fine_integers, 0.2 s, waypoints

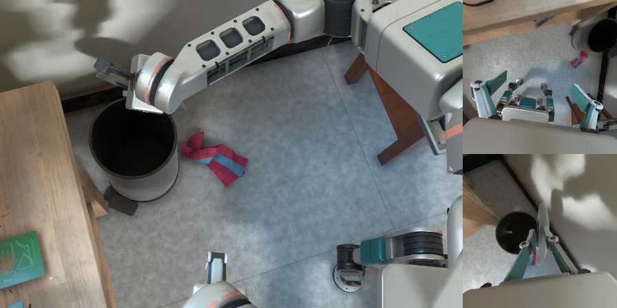R 769 -464 539, 34 -34 -87, -4 -94 35, 20. L 571 -16 771, 0 0 -100, 0 -100 0, 144. Camera 605 -44 1497, -6 -29 -95, -99 -9 9
76948,-46406,53934,27377,329,4964,2013,57108,-1570,77128,31408,26,-8,14399

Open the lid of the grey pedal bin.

75309,-52117,55434,27783,-402,4393,1992,57109,-1592,77133,31416,23,2,14400
